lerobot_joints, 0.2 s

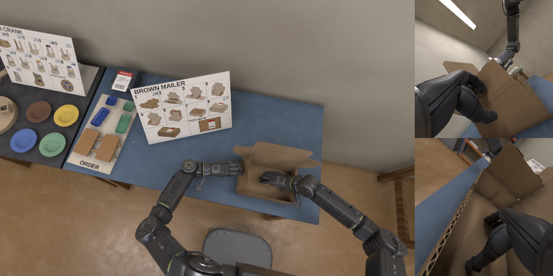R joints 42 34 -73 96 65 -46 -25, 436 -27 13, 1 2 -100, 24 97 2, 81, tips 13 -9 103, 18 89 104, 4 90 105, -11 90 102, -24 88 86. L joints 11 41 -30 81 142 -64 -108, 436 146 88, 16 -79 -59, -12 57 -81, 49, tips 13 -8 104, 17 -69 105, 3 -71 105, -10 -71 102, -24 -73 92. Torso joints 784. Base. Camera 191 230 1098, 35 7 -93, 21 -98 1
{"right_j1.pos": 41.6, "right_j2.pos": 34.0, "right_j3.pos": -72.9, "right_j4.pos": 95.6, "right_j5.pos": 65.0, "right_j6.pos": -45.7, "right_j7.pos": -25.0, "right_grip.pos": 100, "right_thumb_x.pos": 13.1, "right_thumb_y.pos": -8.9, "right_thumb_z.pos": 102.6, "right_index_x.pos": 17.8, "right_index_y.pos": 89.2, "right_index_z.pos": 104.2, "right_middle_x.pos": 3.5, "right_middle_y.pos": 89.8, "right_middle_z.pos": 104.6, "right_ring_x.pos": -10.5, "right_ring_y.pos": 90.1, "right_ring_z.pos": 102.4, "right_little_x.pos": -24.0, "right_little_y.pos": 88.0, "right_little_z.pos": 85.7, "left_j1.pos": 10.7, "left_j2.pos": 41.3, "left_j3.pos": -29.8, "left_j4.pos": 81.4, "left_j5.pos": 142.1, "left_j6.pos": -63.7, "left_j7.pos": -108.0, "left_grip.pos": 60, "left_thumb_x.pos": 12.5, "left_thumb_y.pos": -8.4, "left_thumb_z.pos": 104.4, "left_index_x.pos": 17.4, "left_index_y.pos": -68.6, "left_index_z.pos": 105.3, "left_middle_x.pos": 3.2, "left_middle_y.pos": -70.6, "left_middle_z.pos": 105.2, "left_ring_x.pos": -10.4, "left_ring_y.pos": -70.8, "left_ring_z.pos": 102.0, "left_little_x.pos": -23.5, "left_little_y.pos": -72.5, "left_little_z.pos": 91.6, "t1.pos": 783.6, "forward.pos": 0.0, "left.pos": 0.0, "turn_left.pos": 0.0}

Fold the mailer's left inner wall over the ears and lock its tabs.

{"right_j1.pos": 41.6, "right_j2.pos": 33.1, "right_j3.pos": -73.5, "right_j4.pos": 94.0, "right_j5.pos": 64.9, "right_j6.pos": -46.3, "right_j7.pos": -25.2, "right_grip.pos": 100, "right_thumb_x.pos": 12.6, "right_thumb_y.pos": -6.2, "right_thumb_z.pos": 103.3, "right_index_x.pos": 17.8, "right_index_y.pos": 89.4, "right_index_z.pos": 104.2, "right_middle_x.pos": 3.2, "right_middle_y.pos": 88.8, "right_middle_z.pos": 106.1, "right_ring_x.pos": -10.5, "right_ring_y.pos": 90.0, "right_ring_z.pos": 102.4, "right_little_x.pos": -23.6, "right_little_y.pos": 87.4, "right_little_z.pos": 86.4, "left_j1.pos": 16.7, "left_j2.pos": 42.0, "left_j3.pos": -36.6, "left_j4.pos": 84.4, "left_j5.pos": 133.9, "left_j6.pos": -59.8, "left_j7.pos": -100.5, "left_grip.pos": 65, "left_thumb_x.pos": 12.6, "left_thumb_y.pos": -6.6, "left_thumb_z.pos": 104.4, "left_index_x.pos": 17.4, "left_index_y.pos": -73.2, "left_index_z.pos": 105.3, "left_middle_x.pos": 3.3, "left_middle_y.pos": -71.1, "left_middle_z.pos": 105.3, "left_ring_x.pos": -10.4, "left_ring_y.pos": -72.6, "left_ring_z.pos": 102.0, "left_little_x.pos": -23.5, "left_little_y.pos": -73.8, "left_little_z.pos": 91.6, "t1.pos": 782.6, "forward.pos": 0.1, "left.pos": 0.0, "turn_left.pos": 0.0}
